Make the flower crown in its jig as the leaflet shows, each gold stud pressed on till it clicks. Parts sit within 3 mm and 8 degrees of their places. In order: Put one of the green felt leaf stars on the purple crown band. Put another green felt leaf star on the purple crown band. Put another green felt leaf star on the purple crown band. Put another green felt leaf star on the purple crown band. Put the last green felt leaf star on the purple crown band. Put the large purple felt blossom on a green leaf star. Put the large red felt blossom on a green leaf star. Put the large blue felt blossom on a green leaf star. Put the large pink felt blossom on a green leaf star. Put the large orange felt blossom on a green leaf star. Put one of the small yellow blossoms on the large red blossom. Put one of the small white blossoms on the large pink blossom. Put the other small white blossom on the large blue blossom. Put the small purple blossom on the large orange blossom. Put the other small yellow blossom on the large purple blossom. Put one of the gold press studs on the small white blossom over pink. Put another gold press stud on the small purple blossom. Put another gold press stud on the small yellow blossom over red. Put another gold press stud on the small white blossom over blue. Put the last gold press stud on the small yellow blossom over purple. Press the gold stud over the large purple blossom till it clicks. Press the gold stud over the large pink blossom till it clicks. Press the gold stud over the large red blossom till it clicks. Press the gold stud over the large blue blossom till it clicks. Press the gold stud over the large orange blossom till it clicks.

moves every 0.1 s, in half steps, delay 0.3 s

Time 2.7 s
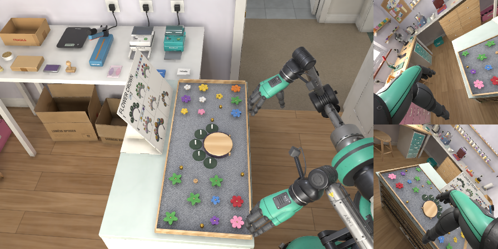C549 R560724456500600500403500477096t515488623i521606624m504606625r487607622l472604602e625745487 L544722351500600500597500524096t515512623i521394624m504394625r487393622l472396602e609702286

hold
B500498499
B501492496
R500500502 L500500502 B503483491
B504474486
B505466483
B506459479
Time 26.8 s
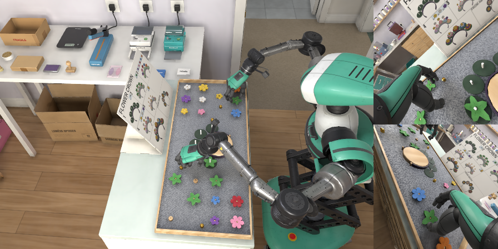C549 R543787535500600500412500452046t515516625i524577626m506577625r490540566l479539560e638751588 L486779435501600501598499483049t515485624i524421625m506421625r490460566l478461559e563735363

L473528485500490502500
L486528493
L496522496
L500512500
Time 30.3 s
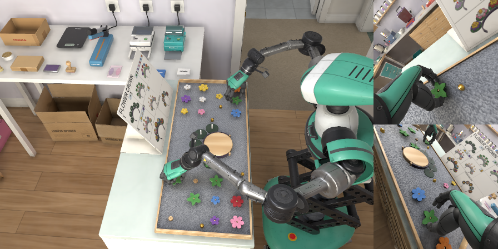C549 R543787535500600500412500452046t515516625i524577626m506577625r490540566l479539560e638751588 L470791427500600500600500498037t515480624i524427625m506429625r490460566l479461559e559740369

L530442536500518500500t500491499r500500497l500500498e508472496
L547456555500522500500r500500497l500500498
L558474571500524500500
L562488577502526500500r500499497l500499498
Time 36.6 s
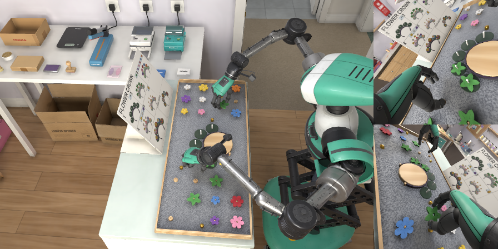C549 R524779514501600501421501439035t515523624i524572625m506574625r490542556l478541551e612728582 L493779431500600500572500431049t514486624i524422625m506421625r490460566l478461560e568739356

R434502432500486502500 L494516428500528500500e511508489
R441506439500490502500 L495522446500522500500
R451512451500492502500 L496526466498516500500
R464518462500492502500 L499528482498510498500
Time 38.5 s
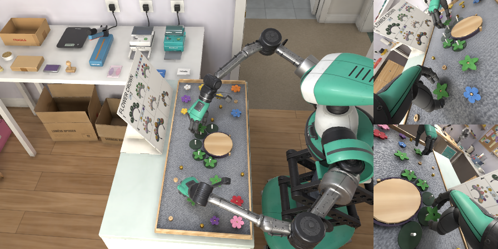C549 R498786486500600500433500425035t515522624i524572625m506573625r490543556l478541551e578724558 L490788405500600500544500410049t515486624i524422625m506421625r490460566l478461560e574746349

R502500496 L500510500
R502504498 L500510500
L500508500
R500504500
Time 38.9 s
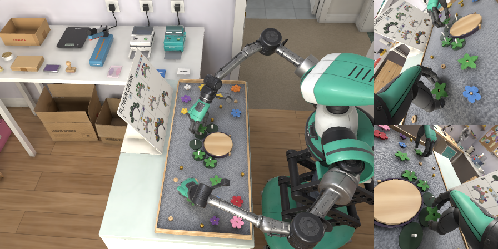C549 R499786485500600500433500425035t515522624i524572625m506573625r490543556l478541551e578724558 L490790405500600500544500410049t514486624i524422625m506421625r490460566l478461560e574747349

R500504500
R502506500 L502500500
R502506500
R500508500
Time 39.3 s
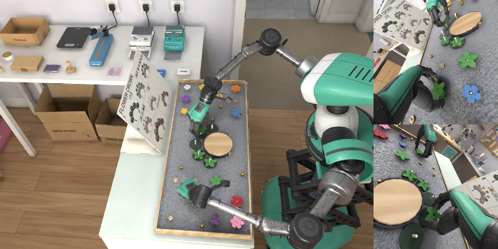C549 R499787485500600500433500425035t515522624i524572625m506573625r490543556l478541551e578724558 L490792405500600500544500410049t514486624i524422625m506421625r490460566l478461560e574747349

R500510500
R500510500
R500510500
R502510500
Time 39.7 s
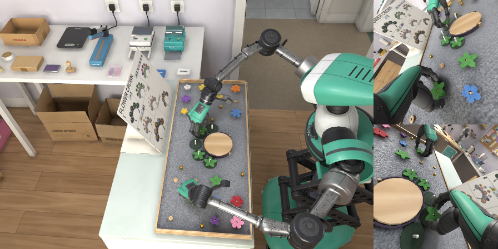C549 R499789485500600500433500425035t515522624i524572625m506573625r490543556l478541551e578725558 L490792405500600500544500410049t514486624i524422625m506421625r490460566l478461560e574747349

R502510500
R500510502
R500508502
hold
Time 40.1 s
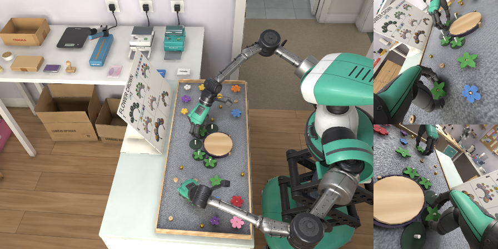C549 R499791485500600500433500425035t515522624i524572625m506573625r490543556l478541551e578726557 L490792405500600500544500410049t514486624i524422625m506421625r490460566l478461560e574747349

hold
hold
Rt500508499i499495500m500496499
Rt500501500i500499500m500499500
Rt500499500i500501500m500501500
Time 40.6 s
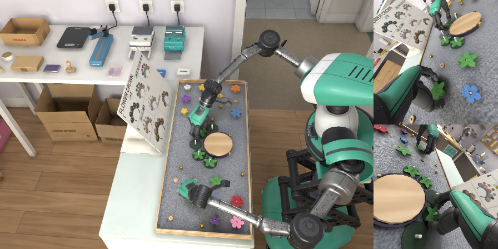C549 R499793485500600500433500425035t515522624i524572625m506573625r490543556l478541551e578726558 L490792405500600500544500410049t514486624i524422625m506421625r490460566l478461560e574747349

Rt500499500i500502500m500502500
Rt500499500i500502500m500502500
Rt500498500i500503500m500503500
Rt500494500i500505500m500505500r500498502l500499501
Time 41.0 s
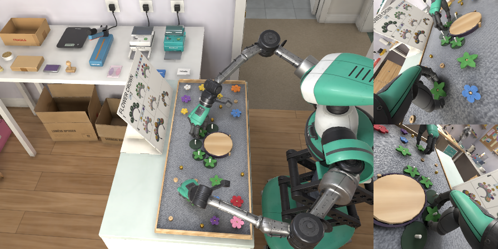C549 R499793485500600500433500425038t515521624i524573625m506574625r490543556l478541551e578726558 L490792405500600500544500410049t514486624i524422625m506421625r490460566l478461560e574747349

Rm500503500r500499504l500499503
Rr500498507l501497504
Rl501499505
R500494500r500500504
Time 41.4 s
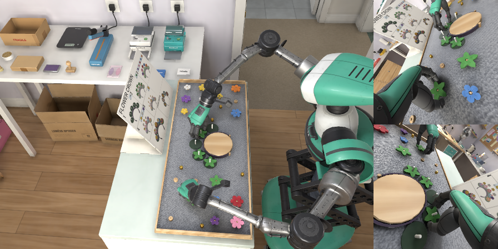C549 R499793485500600500433500425046t515517624i524578625m506579625r490542557l478541552e578726558 L490792405500600500544500410049t514486624i524422625m506421625r490460566l478461560e574747349

R500484500r500500502l500500503
R500468502r500500502
R503452510l500500502
R506442528r500500502
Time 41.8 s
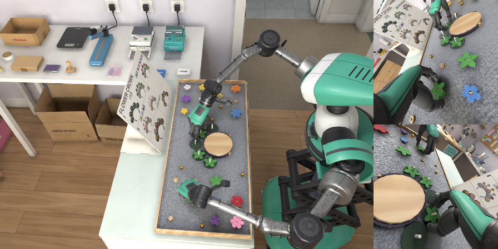C549 R499792485500600500433500425050t515515624i524579625m506579625r490541563l479539557e578726558 L490792405500600500544500410049t514486624i524422625m506421625r490460566l478461560e574747349

R507442556r500499501
R508448580
R511458594
R511464598
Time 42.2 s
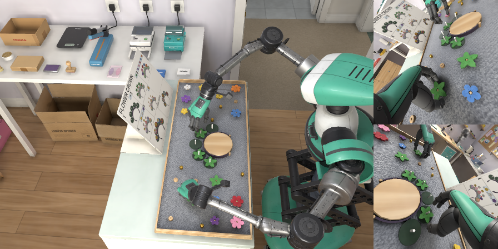C549 R499782490500600500433500425050t515514624i524579625m506579625r490541566l478539559e580723559 L490792405500600500544500410049t514486624i524422625m506421625r490460566l478461560e574747349

R511470598
R511472596
R511474594
R509476586
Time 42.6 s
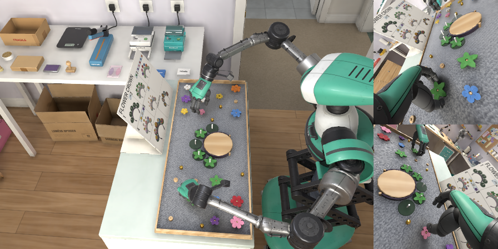C549 R501773510500600500433500426050t515514624i524579625m506579625r490540566l478539559e589724568 L490792405500600500544500410049t514486624i524422625m506421625r490460566l478461560e574747349

R508478576
R507480562
R505482550
R504486536500500502500
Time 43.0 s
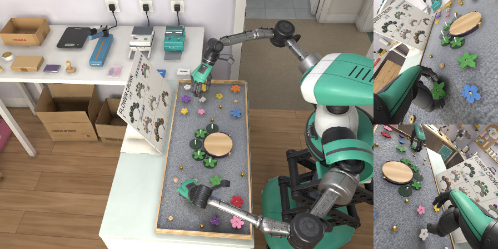C549 R503768529500600500433500426050t515514624i524579625m506579625r490540566l478539559e596726574 L490792405500600500544500410049t514486624i524422625m506421625r490460566l478461560e574747349

R503490524
R503494514
hold
hold
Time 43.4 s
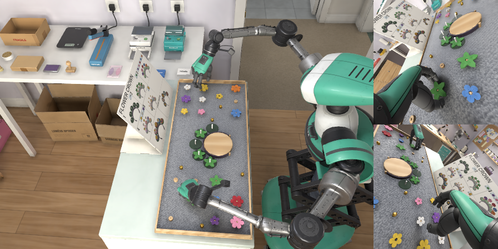C549 R504765539500600500433500426050t515514624i524579625m506579625r490540566l478539559e600727577 L490792405500600500544500410049t514486624i524422625m506421625r490460566l478461560e574747349

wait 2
R500500500
R500500502
R502498506502502498500
R509494516502504498500
R513492523502508498500
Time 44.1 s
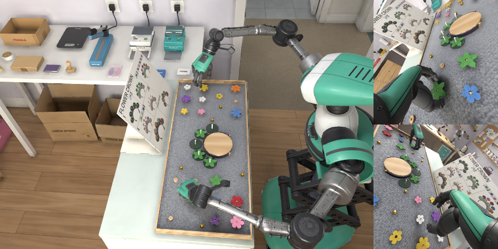C549 R504764540500600500433500426050t515514624i524579625m506579625r490540566l478539559e600727577 L490792405500600500544500410049t514486624i524422625m506421625r490460566l478461560e574747349

R520492533504512496500
R524490543504516494500
R529488550504520494500e533494512
R535488556504522492500e539490512
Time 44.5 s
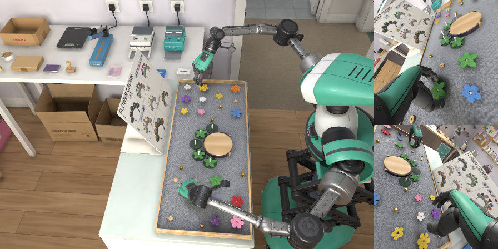C549 R506763543501600501431501428050t515514624i524579625m506579625r490540566l478539559e602727578 L490792405500600500544500410049t514486624i524422625m506421625r490460566l478461560e574747349

R539488558502524492500e541490512
R545492560499526490500e545498514
R551496561499530490500e549504515
R553500561497532488500e551510515
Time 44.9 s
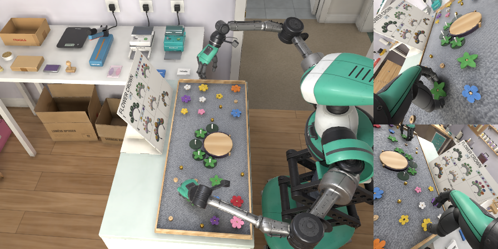C549 R512761553506600504422507438050t515514624i524579625m506579625r490540566l478539559e609725580 L490792405500600500544500410049t514486624i524422625m506421625r490460566l478461560e574747349

R555504557493532488500e549518515
R557510549491532486500e549522513
R556516541489532487500e547526511
R552522531487530487500e541536512
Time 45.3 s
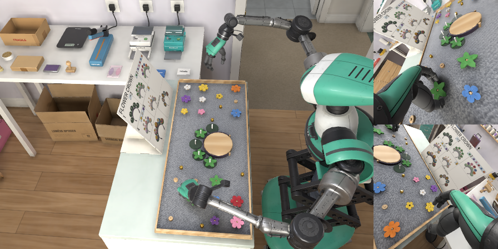C549 R522760567513599501411512457050t515514624i524579625m506579625r490540566l478539559e619726583 L490792405500600500544500410049t514486624i524422625m506421625r490460566l478461560e574747349

R547528517485528485500e533544510
R540532506485526485500e526544507
R530536496485524487500e516552505
R516536491487520491500
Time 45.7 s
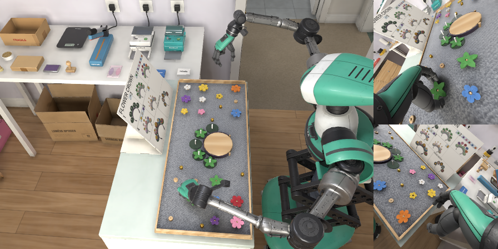C549 R535763576520597488404517478050t515514624i524579625m506579625r490540566l478539559e629733586 L490792405500600500544500410049t514486624i524422625m506421625r490460566l478461560e574747349

R501540490492514494500e498552502 Le500500502
R483540491496510500500e486552499
R467536488500506506500e476554497
R459530480504502508500e468550494
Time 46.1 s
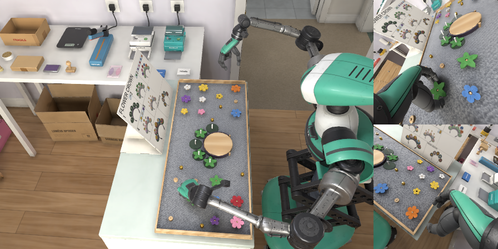C549 R541770575525593474403524494050t515514624i524579625m506579625r490540566l478539559e633744588 L490792405500600500544500410049t514486624i524422625m506421625r490460566l478461560e574747349

R452526471506500508500e460544492
R446516461507498510500e453534491
R445510453509494510500e449528489
R443498447511492511500e447520487
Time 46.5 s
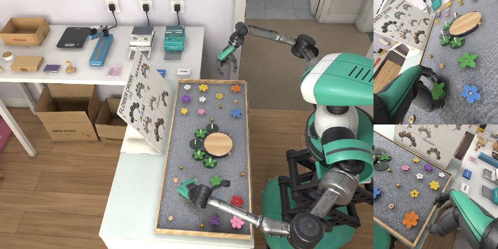C549 R536779573521593472402522499050t515514624i524579625m506579625r490540566l478539559e629756587 L490792405500600500544500410049t515486624i524422625m506421625r490460566l478461560e574747349

R445492445513492511500e447512485
R449486445513492511500e449506485
R453482445513492511500e451498485
R455480446513492511500e455496484
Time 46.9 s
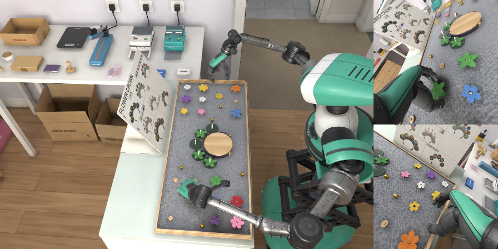C549 R524781564516596478401516497050t515514624i524579625m506579625r490540566l478539559e618762585 L490792405500600500544500410049t514486624i524422625m506421625r490460566l478461560e574747349

R459476450513494513500e459492486
R468476456513494511500e465490488
R474476461511494509500e469490488
R478478467511494509500e475488489
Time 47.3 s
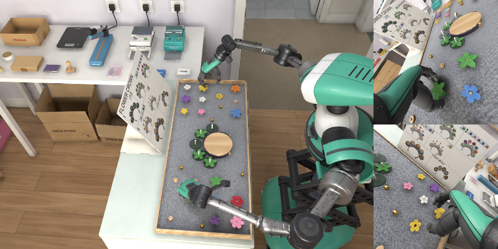C549 R513778553510599488401509492050t515514624i524579625m506579625r490540566l478539559e607762581 L490792405500600500544500410049t514486624i524422625m506421625r490460566l478461560e574747349

R482484473508496508500e479490491
R487486481506498506500e484492493
R491490488e492496496
R498496494
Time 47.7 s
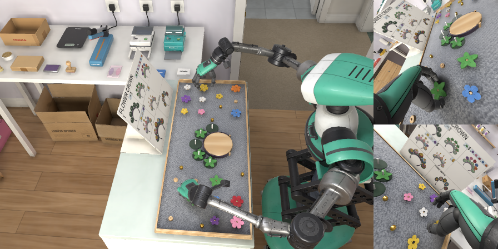C549 R506773545503600497401502488050t515514624i524579625m506579625r490540566l478539559e600760578 L490792405500600500544500410049t514486624i524422625m506421625r490460566l478461560e574747349

hold
hold
hold
Lt501497500i500503500m500502500
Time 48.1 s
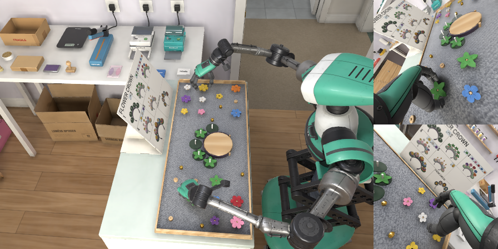C549 R504772542500600500401500487050t515514624i524579625m506579625r490540566l478539559e597759577 L490792405500600500544500410049t514486624i524422625m506421625r490460566l478461560e574747349

Lt501495500i500505500m500505500
Lt500495500
Lt500495500i500505500m500505500
Lt500496500i500505500m500505500
Lt500496500i499500500m500499500
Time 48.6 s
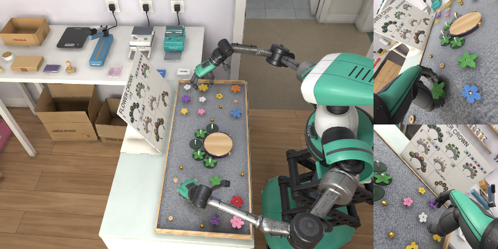C549 R504772542500600500401500487050t515514624i524579625m506579625r490540566l478539559e597759577 L490792405500600500544500410043t515482624i524425625m506425625r490460566l478461560e574747349

Li499501499m500501499
Lt501491498i499504499m500504499r500500498l501500498
Lt501487497i499508499m500508498r500500497
R500498500 Lt501489498i500506500m500506499r500500497l501500497
L500496500t500492499m500504499r500500497
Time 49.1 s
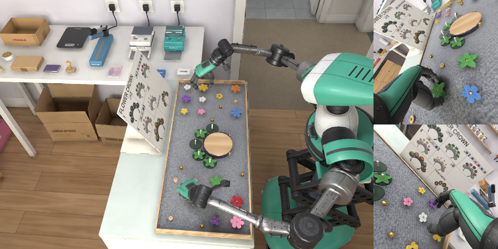C549 R504772542500600500401500487050t515514624i524579625m506579625r490540566l478539559e597759577 L490792405500600500544500410038t515480625i524427625m506426625r490460566l478461560e574747349

R492504498 L500486500r500500497l501500498
R480510499 L500472500500498500500r500500497l500500498
R458514498502498500500 L500464506500488500500i499504499r500500497l500500498
R438518497 L501462514500476500500
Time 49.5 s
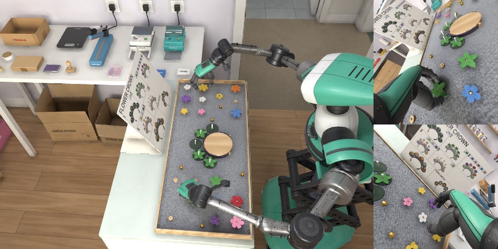C549 R504772542500600500401500487050t515514624i524579625m506579625r490540566l478539559e597759577 L490791405500600500544500410036t515479624i524428626m506427625r490460562l479460556e574747349

R426524496500498502500 L501466524500468500500r500499497l500499498
R426528498 L502470532500464500500
R440534499 L502476540500462500500t501490498i499505499m500505499l500499498
R456538500 L502480544498462500500t501489498i499506499r499499499e498478504
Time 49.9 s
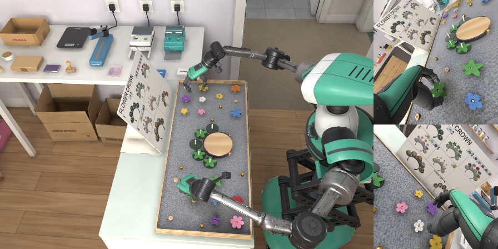C549 R494775542501600500401501486050t515514624i524579625m506579625r490540566l478539559e591760573 L490784407500600500554500416036t515479624i524428626m506427625r490460559l479460554e575745348

R474538499 L503488546500464502500t501487497m500506498l500499499
R488534501 L503492548500464502500r500498499l500499499
R498524500 L503498548500464500500t501486497i499509498m500508498
R500514500 L503498548500464500500
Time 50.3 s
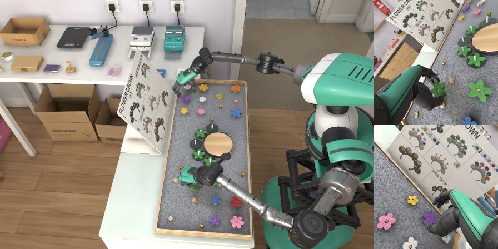C549 R482783542501600500401501486050t515514624i524579625m506579625r490540566l478539559e583761566 L490779415500600500575500434036t515479624i524428625m506428625r490459557l478459552e575741349

L503498546500462500500
L503498546500462500500
L503500548500462500500
R500500500 L503500548500464500500e472480538
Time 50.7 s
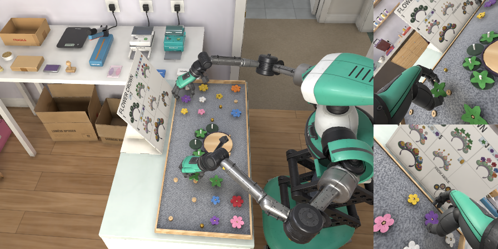C549 R481788542500600500401500486050t515514624i524579625m506579625r490540566l478539559e583764565 L490779425500600500590500456035t515478624i524429625m506428625r490457556l478458551e572739352

L503498548500464502500t500487498i499507499
L503498548500462502500t500486497i499508498
L505500548500462500500t500487497m500507498
L503500546500464500500t501485497
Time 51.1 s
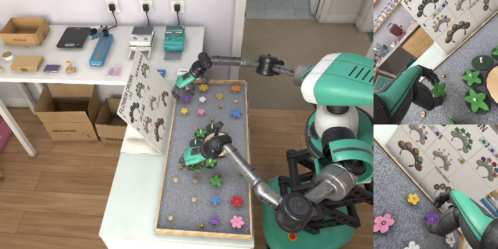C549 R481788542500600500401500486050t515514624i524579625m506579625r490540566l478539559e583764565 L491779435500600500598500481035t515478624i524429625m506428625r490457556l478458551e566735359

L503498546500464500500t501489498i499505499m500505499
L503498548500462500500e474484566
L503498548500462500500e476484569
L503500548500464500500
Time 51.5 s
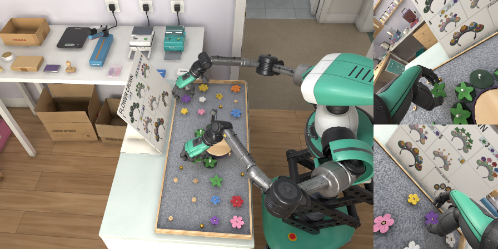C549 R481788542500600500401500486050t515514624i524579625m506579625r490540566l478539559e583764565 L491779445499600500600501509035t514479624i524429625m506429625r490457556l478458551e559733370

L503502548500464500500t502487497i499506499m500506498
L503498546500464500500t502489498i499505499
L503500546500464500500
L503502546500464500500t501488498i499506499
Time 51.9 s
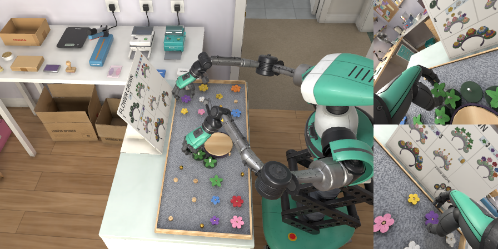C549 R481788542500600500401500486050t515514624i524579625m506579625r490540566l478539559e583764565 L492779455500600500593500536035t514479624i524429625m506428625r490457556l478458551e554730385

L504506544500466500500t500489498m500505499
L504508540500470500500t500488498m500506499
L502510532500474500500t500489498m500505499
L501510524500478502500
